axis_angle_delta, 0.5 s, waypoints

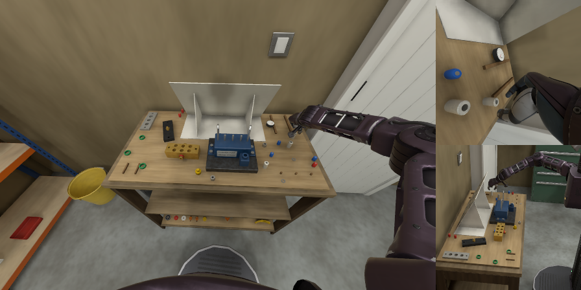R 665 -305 74, 17 -47 -87, 94 34 0, 16, tips 12 19 104, 13 60 105, 5 36 62, -8 34 56, -18 33 50. Base. Head 6 49. Camera 129 6 538, 65 7 -75, 11 -99 0

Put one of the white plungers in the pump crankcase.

position: 0.0 -0.2 -3.3; gripper: 0.5; thumb: 0.0 0.7 0.0; index: 0.1 -0.8 0.0; middle: 0.0 0.0 0.0; ring: 0.0 0.0 0.1; little: 0.0 -0.1 0.0
